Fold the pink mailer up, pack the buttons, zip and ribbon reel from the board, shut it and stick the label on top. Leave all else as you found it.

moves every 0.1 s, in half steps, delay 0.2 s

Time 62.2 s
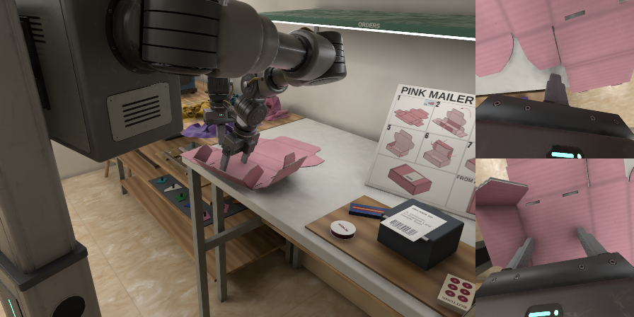C525 R494629513475594524571500571084e544536451 L484628557500600500404500471000e431530547

L511520491
L512508493
L512496493
L508486497
L508476497
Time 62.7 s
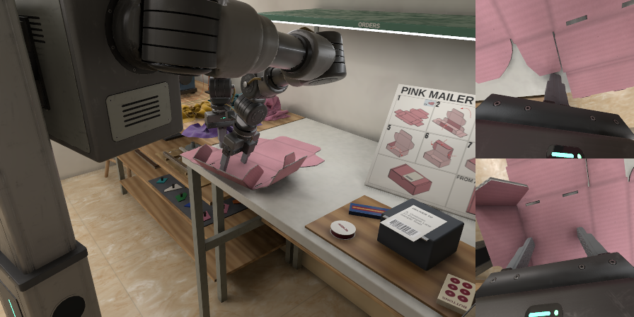C525 R494629513475594524571500571084e544536451 L485630555500600500404500472000e433532545

L512470493
L515468489
L519468485
L525470480
L530476474
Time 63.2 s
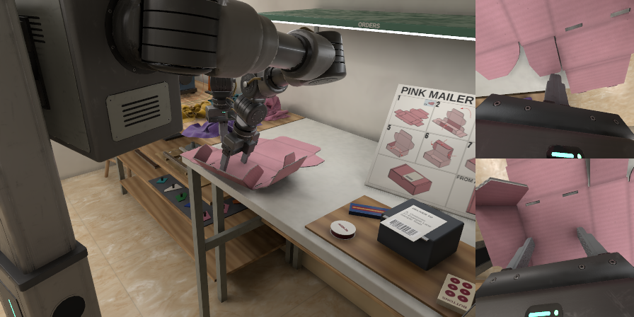C525 R494629513476594524571500571084e544536451 L487624554500600501404500472000e433528546

L540480463
L547488457
L551502454491502493500
L547512459485500487500e509510491
L542526465481500483500
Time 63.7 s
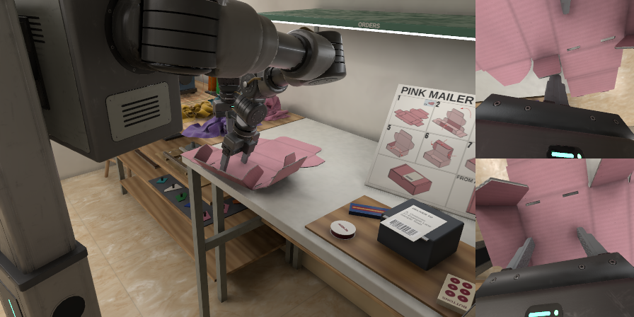C525 R495629513476594524571500571084e544536451 L494618546500600500404500472000e438525543

L536536470481500481500
L530544476481500481500
L523544484481500481500
L516536493481500483500
L510518503483496485500
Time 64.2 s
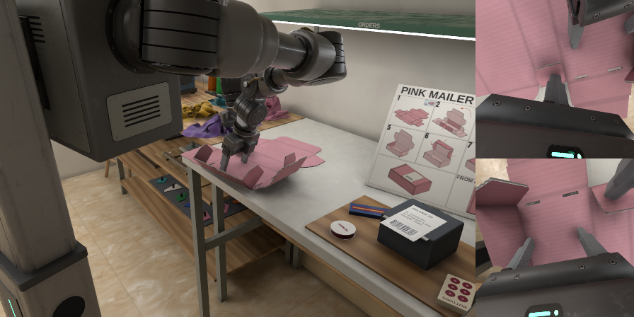C525 R495629513475594525571500571084e544536451 L503625538515598485405510472000e438531542

L520488527487484493500
L531464550492470503516
L536462552497460510500
L526476534499456512540
L504492506501452512540
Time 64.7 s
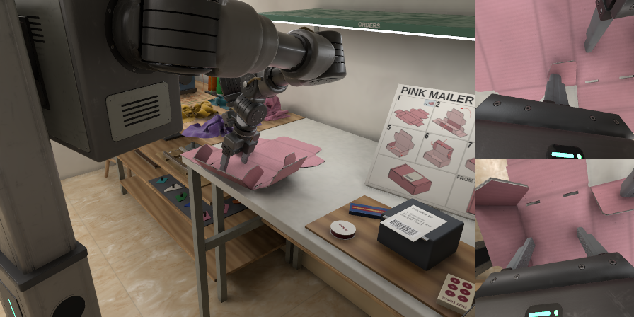C525 R495629513476594524571500571084e544536451 L509622544523595478412511454010e439533541

L481502483501454512540
L460510467505470512540
L451514463509488509540
L456518479511498511540
L466520502511498511527
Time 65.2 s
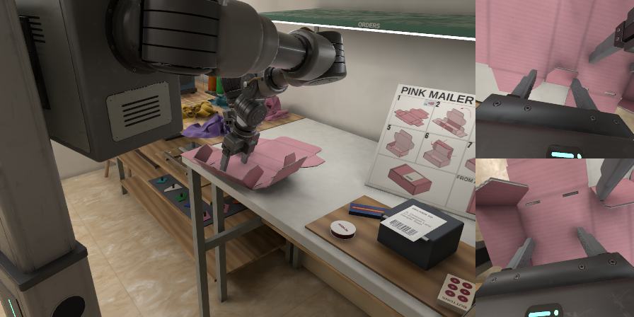C525 R495629513476594524571500571084e544536451 L504622540519597488428506431082e433535544

L469518518509500511500
L469516520509500509500
L479508513507500508500
L490504507
hold
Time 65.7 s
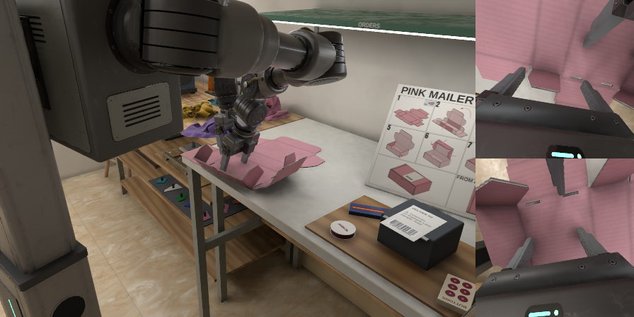C525 R495629513476594524571500571084e544536451 L496626542512599496428506430109e432536545

hold
L494502494
L487500487
L487492487498500500500e489490511
L489484489496502502500
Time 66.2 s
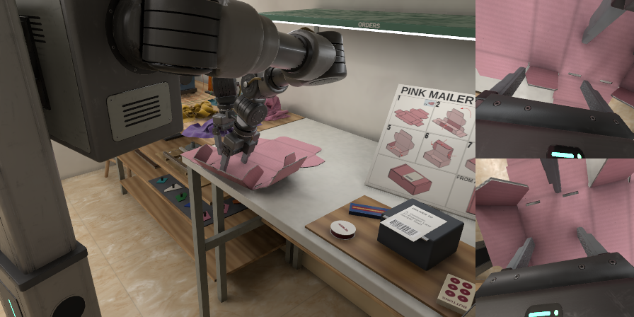C525 R495629513476594524571500571084e544536451 L495625541511599497428506430110e430536546

L487476487492502507500
L483472483491502509500
R502518502 L477470480487500515500e512474499
L474472478483500519500e520462495
L472472474479502521500e526458492
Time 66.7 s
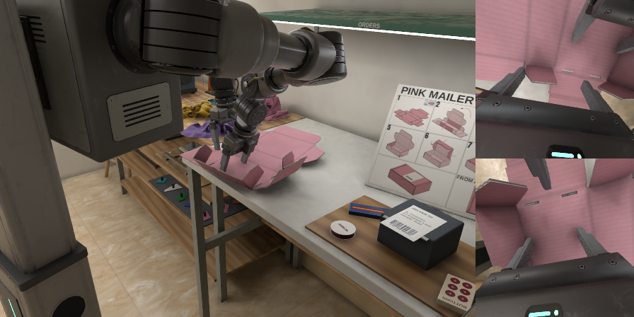C525 R494629512475594524570500571084e544536451 L492619538509599493428501430110e430532548

Re496504502 L470476472479502521500e524462492
L468484472483502517500e516470497
L466492472487500513500e502476502
L466502472493500509500e492480507
L466512472498500504500e485488511
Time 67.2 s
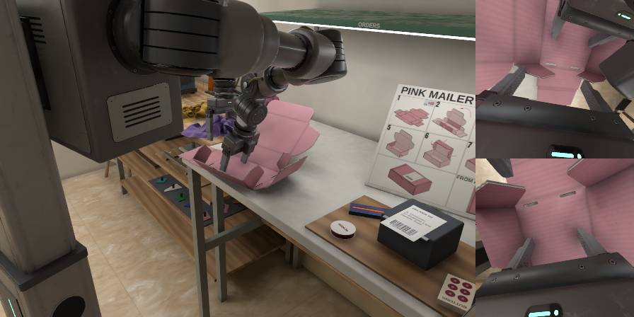C525 R494629512475594524570500571084e543535452 L487612533496598481429484432110e434522547

L466520470502500500500e479502515
L466526470504500496500e471514518
L472530478506500494500e473514514
L481528487507502491480e481516509
L496524500506502496500
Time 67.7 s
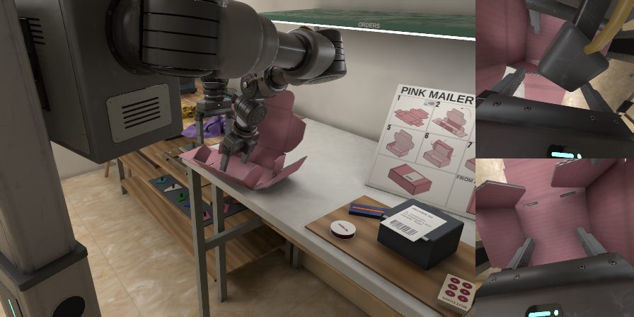C525 R494629512475594524570500571084e543535452 L479613526501599486429491431109e426519552

R504508502500502500486 L507520510502500500462
R510466495500502498500 L511524513502500500500
R517418485502502496463 L511524513504500498473
R524390472505496488500 L509522509506500496500
R531400456508490477472 L507518508506500494487
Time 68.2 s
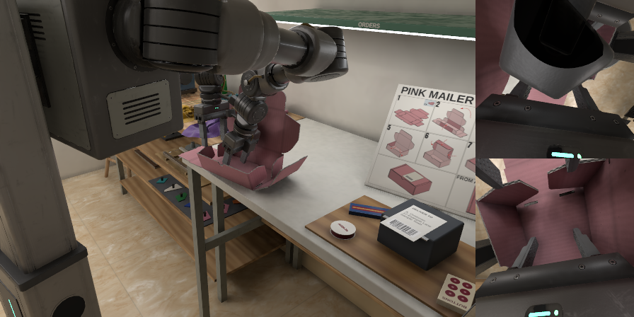C525 R496625512476594524571500571063e544534451 L481614527504599489428495431064e425520552

R546420439508476467500e531410478 L507518508
R563436424505462462492 L505514508
R578454409501448458500
R589468400499438458500 L502514504500498502500
R592480402493432458500e538448441
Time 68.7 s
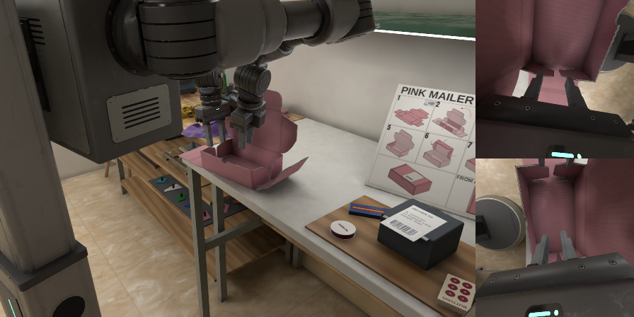C525 R508602495496596528549477584023e555510443 L482615528508599492427501431043e424522552

R588486412489430461500e532454444
R583492424485426463500e527462448
R580500432484426465500
R578500441482428467500
R574508445484428471508
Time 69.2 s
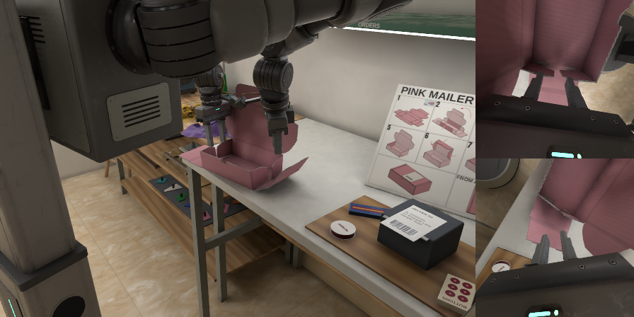C525 R529599474512596524484478596023e563500428 L482615528508599493428501431043e424521552

R564538462497430480500
R551574477510434493513e550578386
R538586491516446501500e544590385
R526574500518462505500e525576402
R512544505512480505500e514548439
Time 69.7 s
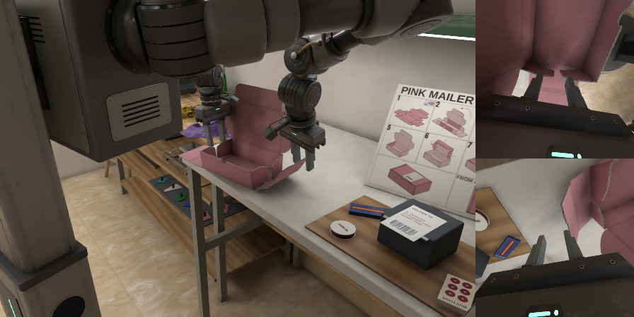C525 R542607465513595529436485575036e571506412 L482615528508599493428501431043e424521552

R503518508
R499504508
hold
hold
hold
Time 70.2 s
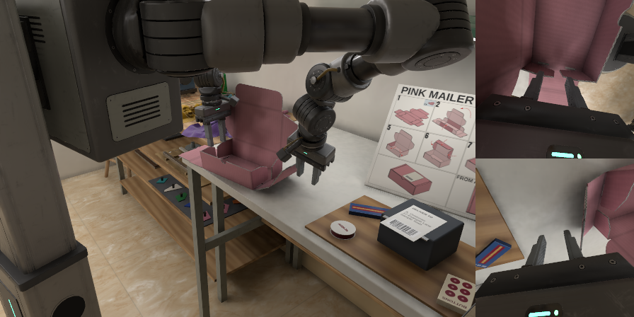C525 R544615466506593537427479565036e574516399 L482615528508599493428501431043e424521552

R495508516511494509507
R488512529521486517514
R486514535528482522500
R485510539529482520500
R477494548531486512500
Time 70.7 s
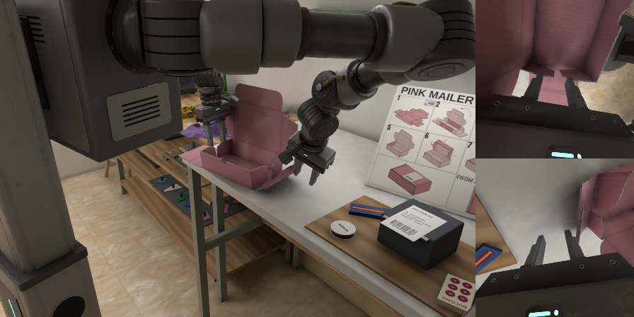C525 R542617469495588547425466557050e575522392 L482615528508599493428501431043e424521552

R466478556528490504500
R458476563528492498500
R458482561526492498500e493526522
R460494559526492498500
R464500559524492496491
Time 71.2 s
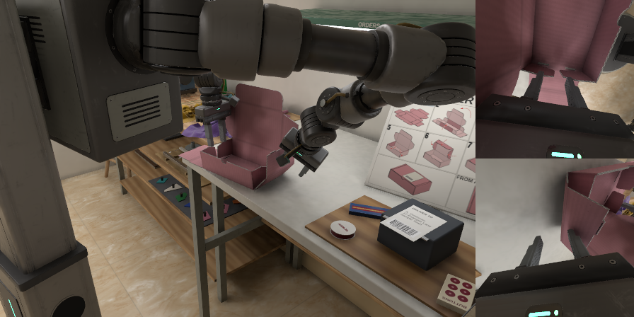C525 R534613482486574565422451539050e574529391 L482615528508599493428501431043e425521552

R467506552518496493500
R473508548509500491486
R478510538503504490500
R482510529497506490500
R485512521491510489500
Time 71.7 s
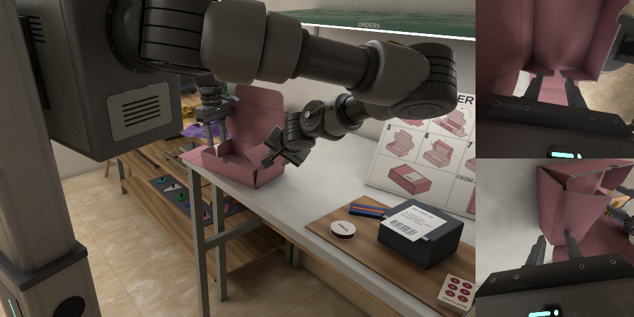C525 R526612493486566574419449530037e572536397 L482615528508599493428501430043e424521552

R487516519487514487500
R493520513479518483500
R496524506473522480500
R502530500468524476500e458466627
R504532500466526472500e438472647
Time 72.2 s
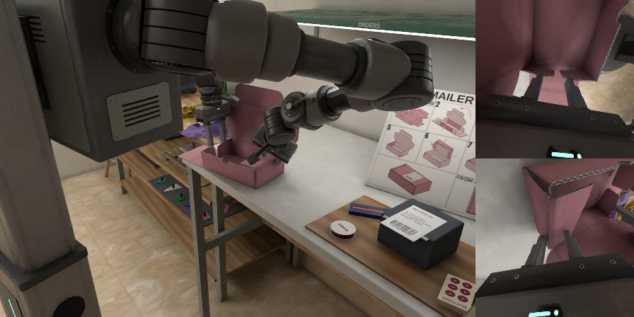C525 R523615497504575566418464546036e568535414 L482615528508599493428501430042e425521552

R506534502466528472500e418488648
R506536504468526472500e409504634
R508538503476520478500e422512597
R508538501483514485486
R510528499491508493500
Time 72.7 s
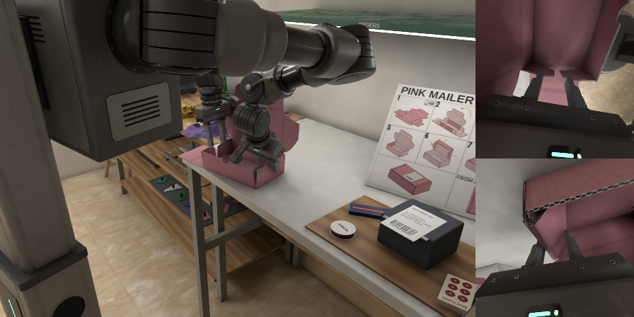C525 R523623497532584543425494566036e551533444 L482615528509599493428501431043e424521552

R510514497496504496464
R510502495
R506498498 L500516500
R508496497
R508496497
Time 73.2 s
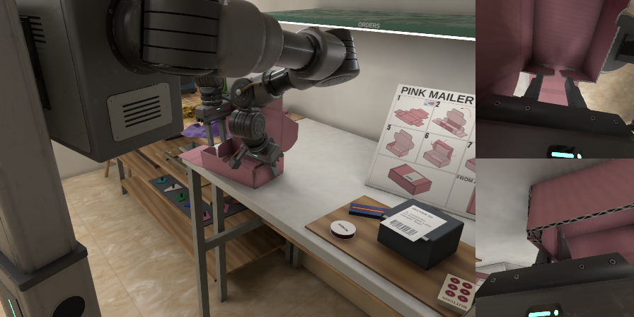C525 R525626495536585539427499569009e548534447 L482615528508599493428501430042e425521552

R508496497
hold
hold
hold
hold
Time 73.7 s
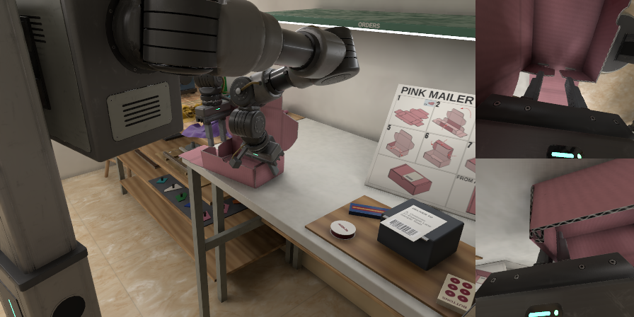C525 R525625495537585539427500568009e548534447 L482615529509599493428501431043e424521552

R504514500500502502508
R504526500
R504532498
R506538498
R506540500500502498508
hold
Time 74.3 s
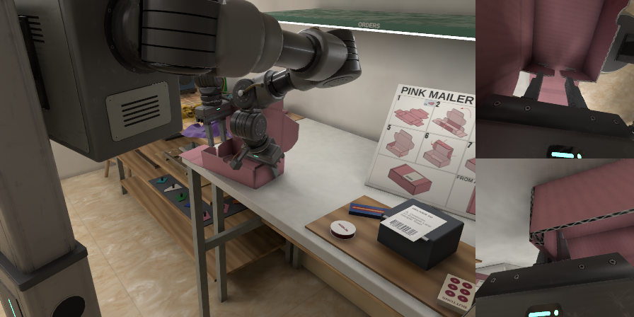C525 R525627495535586538427499568010e549535446 L482615529509599493428502430043e425521552

R508524501
R510512503
R510510503
R508508503
hold
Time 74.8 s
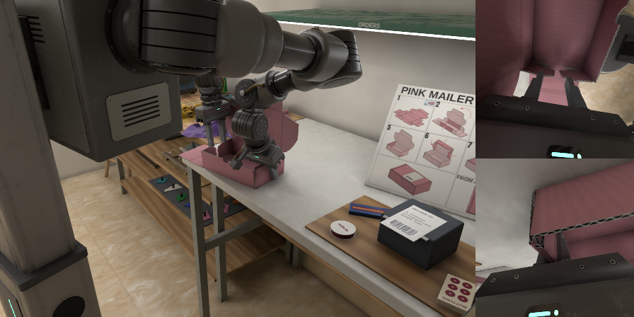C525 R525628495533587536427499569010e550535445 L482615529509599493428502430042e425521552

R508510503
hold
L496508496498498504500
L493496492498494504500
L483480493500502502482
L474460504504518498500
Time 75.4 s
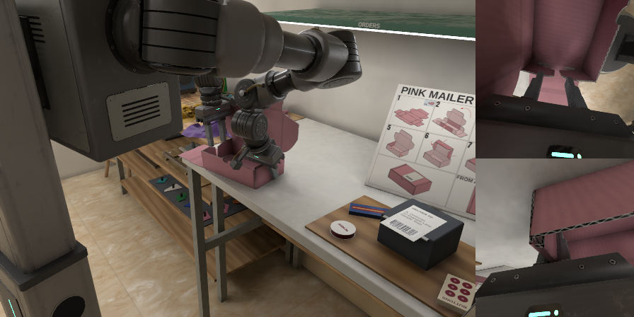C525 R525628495533587537427499568010e550535445 L482615528508599493429501429044e424521552

L460462527508536495465
L441486550510548497500e442468526
L427516571508550501488e434486527
L421534583504548506500e431498523
L424552585505542510495e445510516
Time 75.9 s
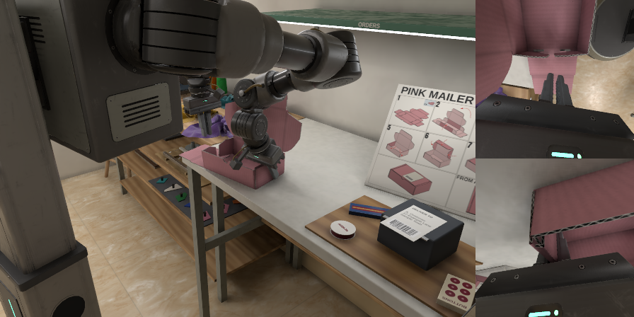C525 R525628495534587536428499569010e549535445 L470610536508600497412506453002e413515557

L429570577505536510500
L444574558505526510500
L464564534505514508500
L483542515504506504500
L496520504
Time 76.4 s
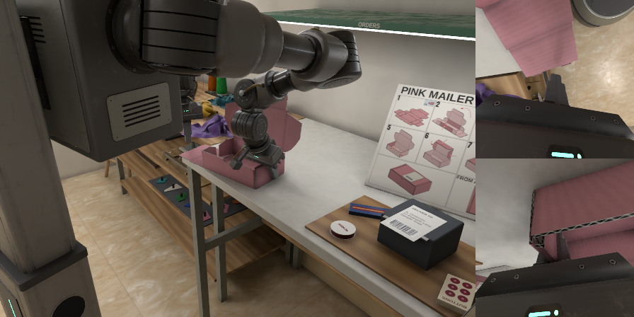C525 R525628495534587536428500569010e549535445 L455624551501600498403501477000e404519560

hold
hold
hold
hold
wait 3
L508514497500498500500
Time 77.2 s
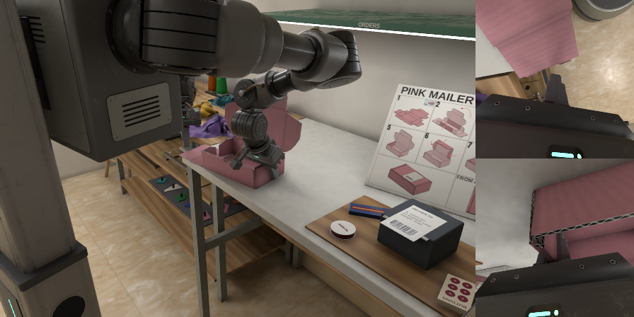C525 R525628495534587536428499569010e549535445 L453627552500600500402500479000e404522560

L512524495500494500500
L513522491
L511508491
L510492493
L508480495494500494500
L510474493481504479500
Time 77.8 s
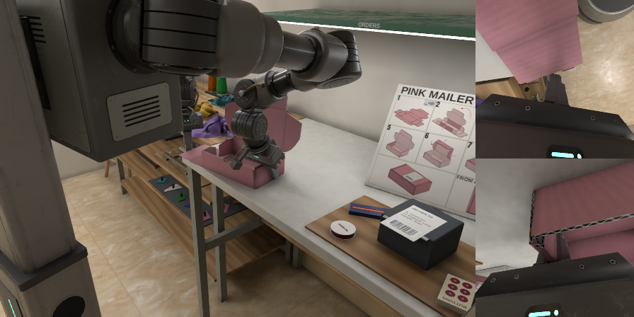C525 R525628495534587536427499569010e549535445 L455630551500600500403500476000e407525559

L511474491467508462500
L513480491467512458500
L513488491473514462500e420510507
L513492491480516465500
L513494491482516467500
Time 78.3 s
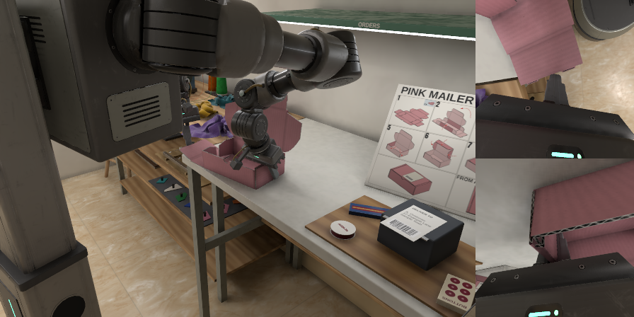C525 R525628495534587536427500569010e549535445 L456625550519597484404515479000e392525562

L515498491488518469500
L517504489496522470500
L521506487500524470500
L521504487504526470500
L521488489520534463500
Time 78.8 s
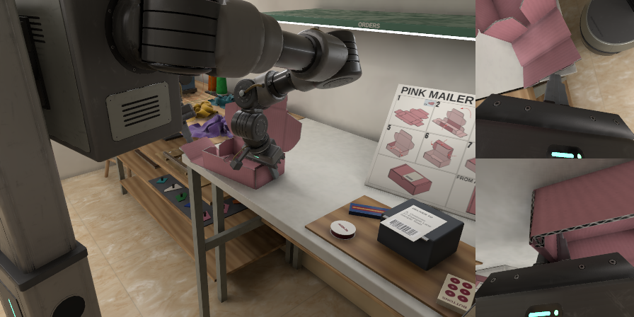C525 R525628495534587536427500569010e549535445 L459624548541585468409541492000e379529561

L523470488537546455500
L525456486551554454500
L531454482557552458510
L531462484552540468500e490478503
L527472486540530475520
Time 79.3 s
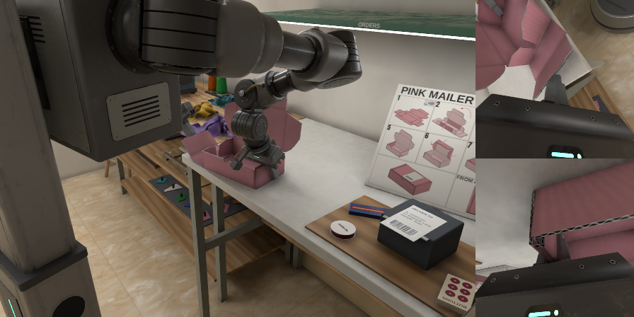C525 R525628495534587537427500568010e550535445 L464619545556577470428563530000e374529561

L527476490535524480500
L527482490531520482522
L539484485525512482500
L549492479519504485516
L556504472515500487500
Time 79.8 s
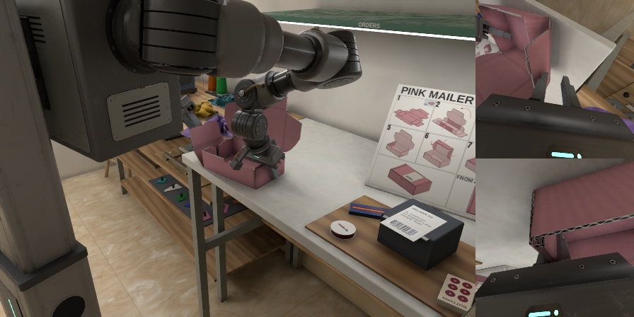C525 R525628495534587537427500569010e549535445 L470612542566573482455557569034e373527561

L556514472513500487500
L539514481509500491500
hold
hold
L502502502
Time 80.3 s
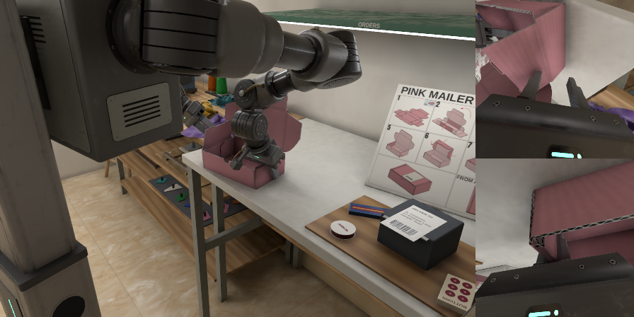C525 R525628495534587536428500569010e549535445 L482612536574567490463552577050e380533561

hold
L512504497502500500491
L525506488506498500500
L537508481508498499486e542510497
L537512479510496501500e546508497
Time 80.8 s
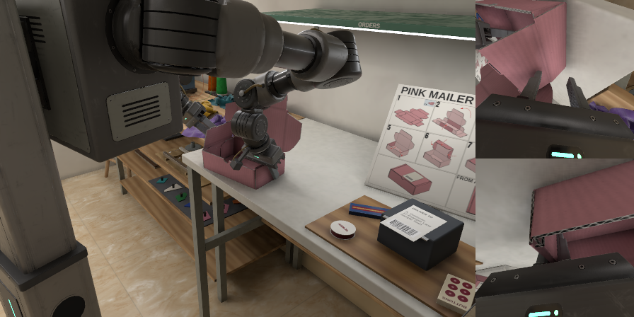C525 R525628495534587536428500569010e549536445 L483612535574566491464552578044e381534561

L531512482510492505500
L525512484513488509500
L517518489513486517500
L510524495516482523500
L504526500520476529500
